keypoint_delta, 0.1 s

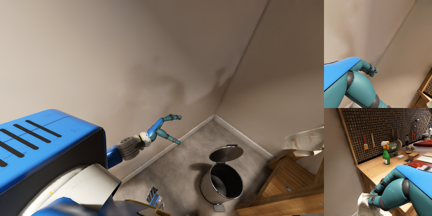R 537 305 182, 24 64 73, 95 0 -31, 0, tips 17 36 125, 22 51 126, 8 51 125. L 72 444 300, 99 15 -7, -11 22 -97, 96, tips 15 12 123, 21 -106 124, 4 -106 125. Base. Head 29 46. Camera 1389, 0 72 70, 100 0 0

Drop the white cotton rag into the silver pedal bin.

R485520506499501500491501504t503536483i497477488m497489493 L500500500500501500500500500 B500500500 E499500
